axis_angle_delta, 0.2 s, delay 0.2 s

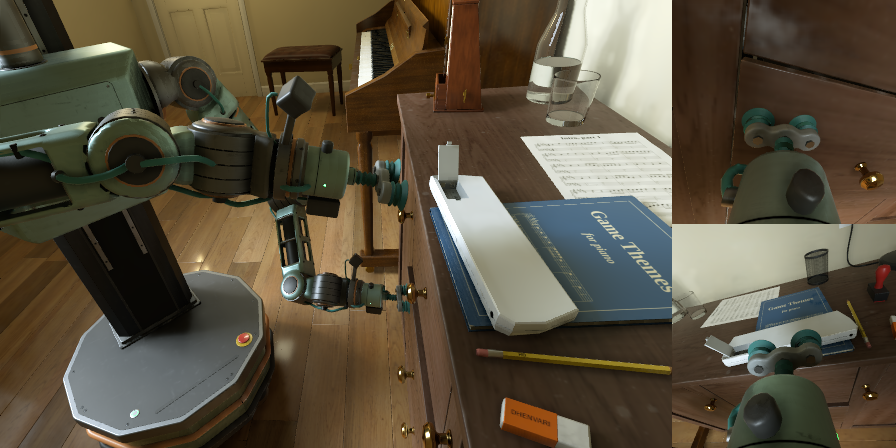R 661 243 574, 63 74 -25, 76 -65 -1, 40. L 535 430 145, 81 59 0, 59 -81 1, 0. Camera 894 -29 782, -64 49 -59, 65 75 -8

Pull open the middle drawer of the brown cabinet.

right position: -0.3 -0.2 0.2; rotation: 0.54 -0.82 -0.18 0.2
left position: -6.7 -6.7 0.1; rotation: 0.71 -0.21 0.68 0.2
